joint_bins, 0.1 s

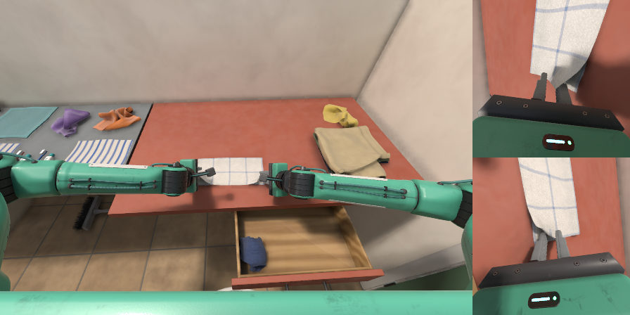R joints 60 47 -92 117 19 -46 -6, 570 -105 845, 62 41 -67, 73 1 68, 17. L joints 73 44 -106 118 18 -62 6, 586 147 851, 68 -14 -72, -73 -2 -69, 17. Torso joints 655. Base. Head 0 48. Camera 134 0 1444, 67 0 -75, 0 -100 0

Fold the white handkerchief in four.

128 129 128 130 128 127 128 41 128 129 128 130 128 127 128 39 128 128 128 128 128 128
